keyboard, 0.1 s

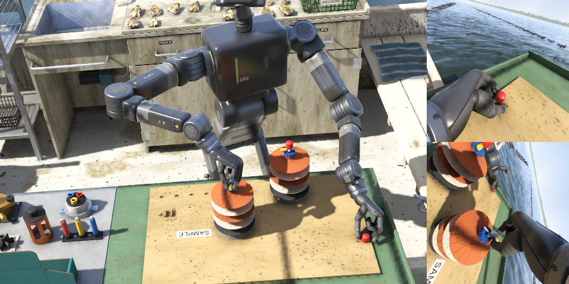R -47 1317 1370, -6 90 -43, 99 0 -13, 2, tips 16 34 124, 16 56 126, 7 45 64, -10 42 57, -22 41 53. L 383 1513 1300, -30 67 -68, -91 0 41, 22, tips 15 -21 125, 15 -73 126, 6 -44 74, -10 -40 66, -21 -39 60. Base. Camera 1538, -5 64 77, 100 8 0

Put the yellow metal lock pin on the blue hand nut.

R> w1 x2
